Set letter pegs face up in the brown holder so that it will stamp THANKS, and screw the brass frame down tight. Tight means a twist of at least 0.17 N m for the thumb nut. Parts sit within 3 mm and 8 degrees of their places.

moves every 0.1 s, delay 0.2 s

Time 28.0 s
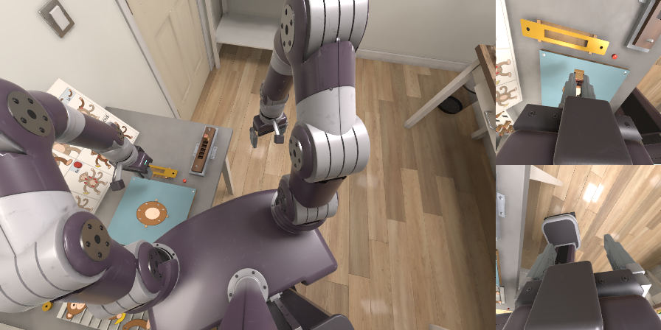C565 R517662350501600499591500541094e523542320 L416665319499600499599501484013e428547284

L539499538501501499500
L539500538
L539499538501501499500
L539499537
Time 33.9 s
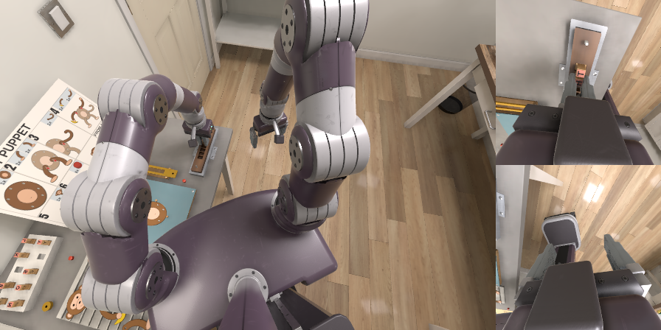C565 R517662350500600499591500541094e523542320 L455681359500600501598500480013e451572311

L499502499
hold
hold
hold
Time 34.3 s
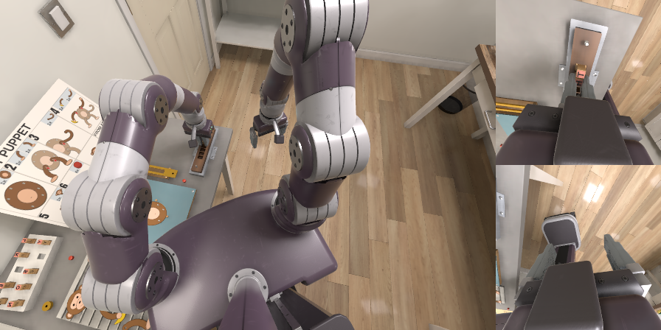C565 R516662350500600499591500541094e522542321 L455681359500600501598500480013e451572312

L499503499
hold
L500502499
L500502498
L499502498
L498503498
hold
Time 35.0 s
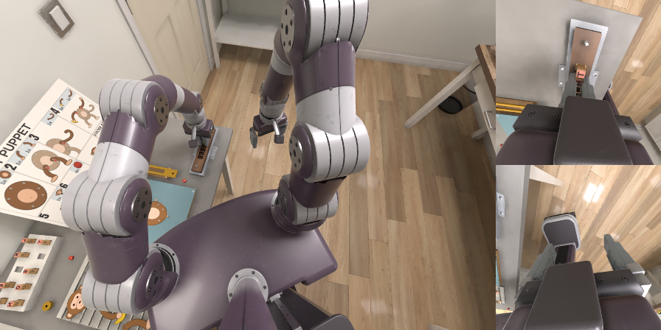C565 R517662350500600499591500541094e523542321 L455681359500600501598500480013e451572311

L498502498
L498502499
L498502500
hold
L498503500
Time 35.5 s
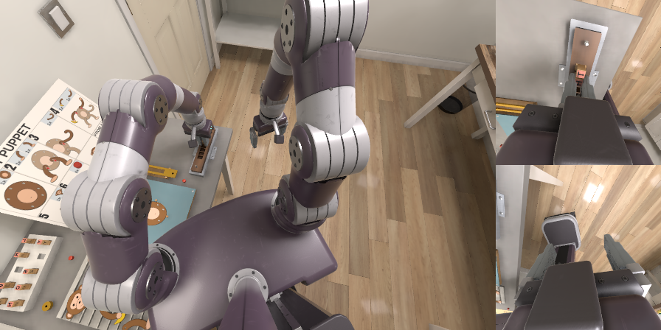C565 R516662350500600499591500541094e522542321 L455681359500600501598500480013e451572311

L499503501
L500502501
L500502500
hold
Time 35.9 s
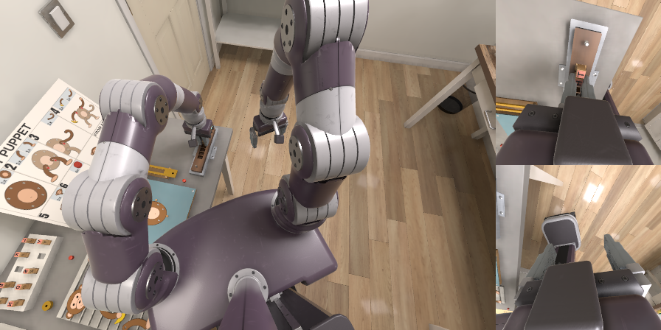C565 R516662350500600499591500541094e522542321 L455681359500600500598500480013e451572312

L501502499
L501502498
L501503497
L501502496
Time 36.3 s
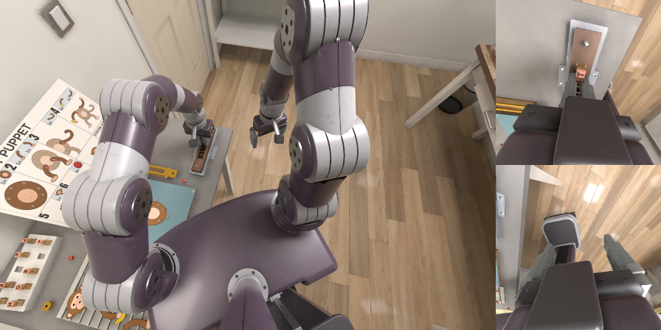C565 R517662350500600499591500541094e523542321 L455681359500600501598501480013e451572312

L500502496
L499503495
hold
L498502495
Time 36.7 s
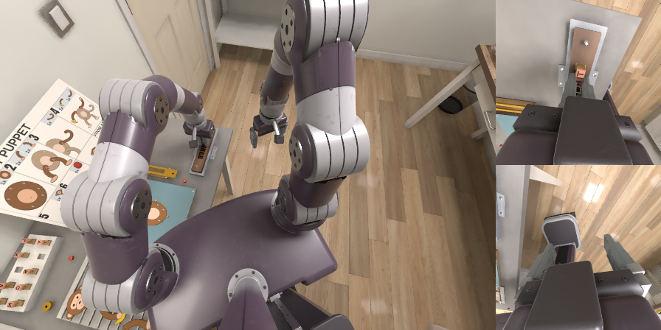C565 R517662350500600499591500541094e523542320 L455681359500600501598500480013e451572311

L497502496
L496503497
L496503498
L497503499
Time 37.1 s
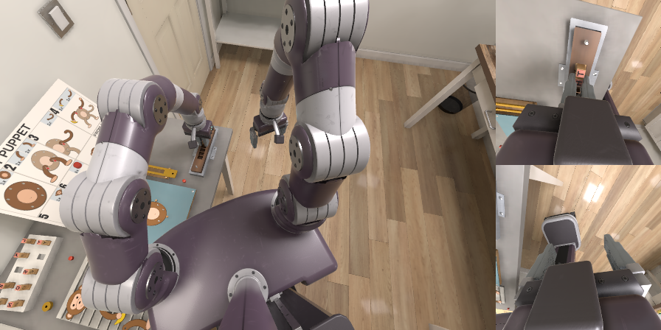C565 R516662350500600499591500541094e522542320 L455681358500600501598500480013e451572311

L496503499
L496502500
L496503501
L497503502
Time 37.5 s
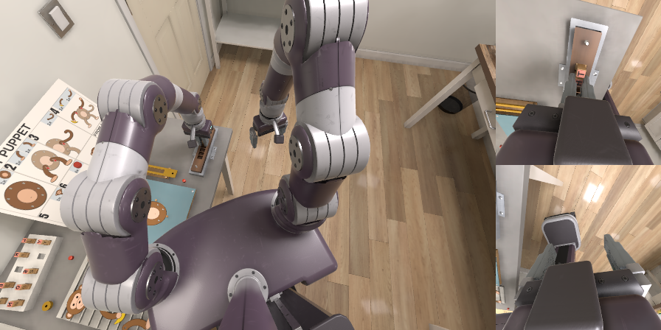C565 R516662350500600499591500541094e522542321 L454681359501600501598499480013e450572312

L497502503
L498502502
L499502501
L500503500
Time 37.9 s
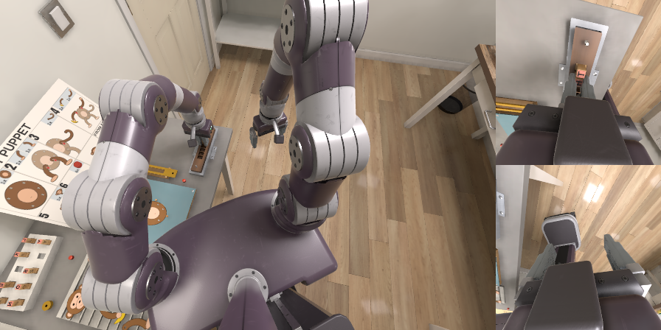C565 R516662350500600499591500541094e522542321 L455681359501600500598499480013e450573312

L501502499
L501502498
L501502497
hold
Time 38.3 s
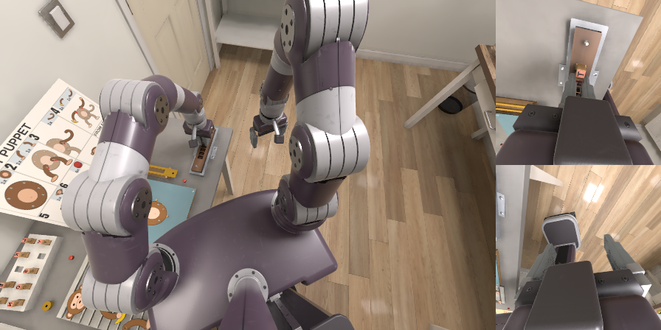C565 R517662350500600499591500541094e523542321 L455681359500600501598500480013e451572312

L501503497
hold
L502502497
L503502497
hold
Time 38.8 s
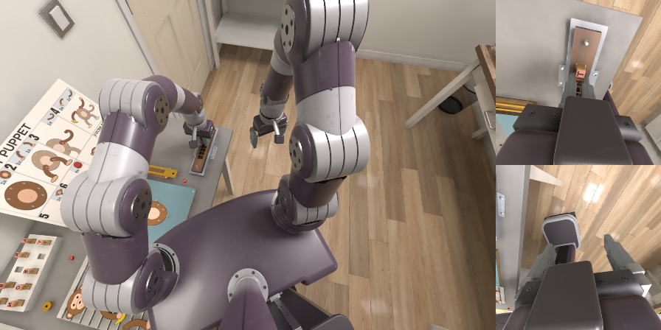C565 R517662350500600499591500541094e523542320 L455681359499600501598501481013e451572311

L502503497
L501503496
L501502495
hold
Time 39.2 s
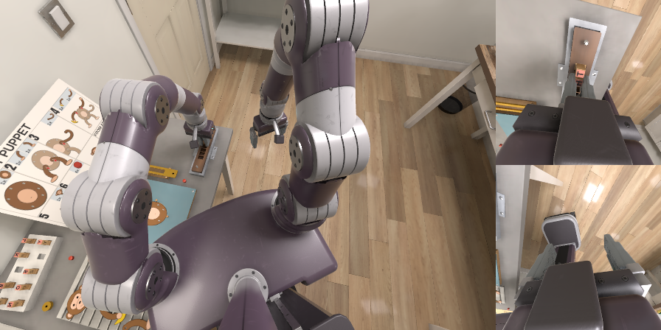C565 R517662350500600499591500541094e523542320 L456681358499600501598501481013e452572311

L501503494
L500503493
L499503492
hold
